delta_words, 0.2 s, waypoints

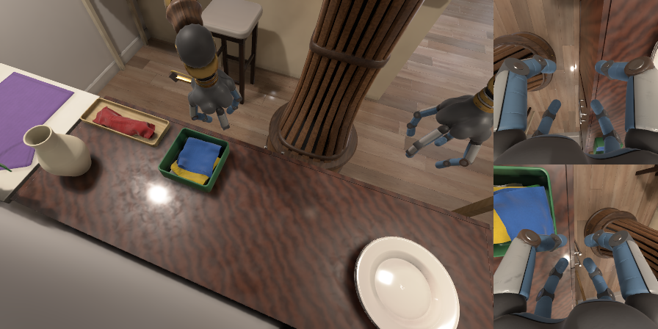R -78 589 494, 8 98 19, 91 -15 38, 50, tips 0 -35 179, 35 0 179, 0 35 179, -35 0 179. L 547 579 368, -7 100 -3, 39 0 -92, 99, tips 0 59 179, 59 0 179, 0 -59 179, -59 0 179. Base. Camera 745, 2 88 47, 100 -2 0

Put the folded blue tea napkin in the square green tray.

R right 13 up 1 away 10 tipnear 2 tipleft 1 open 8t500496500i504500500m500504500r496500500 L right 0 tipaway 0 open 1t500500500i500500500m500499500r500500500 B500500500
